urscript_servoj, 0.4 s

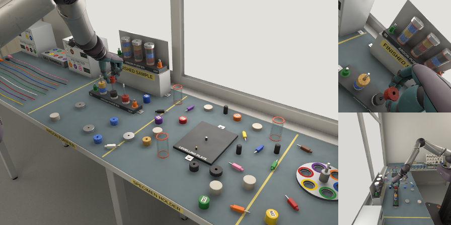R joints 12 65 47 94 69 -29 -100, 604 222 114, 0 0 -100, 93 37 0, 23, tips 15 27 124, 24 65 125, 7 65 125, -10 42 56, -22 42 51. Torso joints 784. Base. Camera 103 -806 665, 51 66 -55, 78 -63 -4
servoj([0.2151, 1.1345, 0.8232, 1.6393, 1.1996, -0.5128, -1.7465])
rq_move(195)
set_thumb([0.015, 0.027, 0.124])
set_index([0.024, 0.065, 0.125])
set_middle([0.007, 0.065, 0.125])
set_ring([-0.010, 0.042, 0.056])
set_little([-0.022, 0.042, 0.051])
set_torso([0.784])
set_base([0.000, 0.000, 0.0000])

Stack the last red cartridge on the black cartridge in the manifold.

servoj([0.2061, 1.2375, 0.8082, 1.6070, 1.0535, -0.5246, -1.6584])
rq_move(234)
set_thumb([0.017, 0.039, 0.121])
set_index([0.023, 0.058, 0.123])
set_middle([0.006, 0.058, 0.123])
set_ring([-0.011, 0.043, 0.056])
set_little([-0.021, 0.041, 0.052])
